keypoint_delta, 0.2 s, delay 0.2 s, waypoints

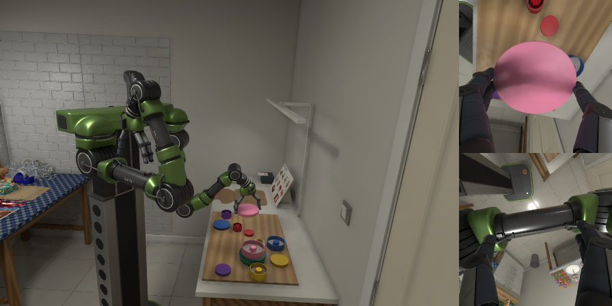R -328 283 939, 0 100 0, 85 0 -52, 126, tips 0 -75 146, 12 74 147, -12 74 147. L 132 699 1379, 6 100 1, 97 -6 22, 120, tips 0 68 145, 12 -68 147, -12 -69 147. Base. Camera 1742, 1 27 96, 100 -4 0

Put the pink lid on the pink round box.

R499500499500500501500500501 L515553426492498482517501517t500490503i500508502m500507502 B500500500
